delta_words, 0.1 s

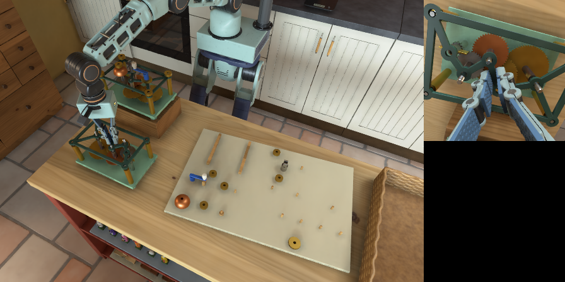R -324 744 619, 1 100 0, -100 1 -7, 9. Base. Camera 1703, 1 77 63, 100 -1 0

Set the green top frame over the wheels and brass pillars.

R right 1 up 2 away 1 tipaway 0 close 9
